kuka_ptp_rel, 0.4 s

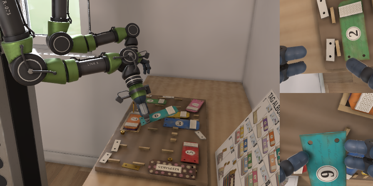R joints -41 3 90 -41 -91 -64, 470 10 95, 28 14 -95, -36 93 3, 45, tips 0 -31 129, 12 31 131, -12 31 131. L joints 39 -13 113 26 -106 33, 385 393 131, 41 23 -88, -23 -91 -35, 50, tips 0 34 131, 12 -33 132, -12 -33 133. Torso joints 783. Base. Camera 638 -930 583, -19 91 -37, 98 21 1

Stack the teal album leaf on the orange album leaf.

R: PTP_REL {A1 -0.77, A2 4.06, A3 -3.01, A4 21.59, A5 -12.55, A6 33.56}
R: GRIP(29.7)
L: PTP_REL {A1 3.21, A2 0.95, A3 -6.35, A4 10.11, A5 18.92, A6 38.22}
L: GRIP(50.4)
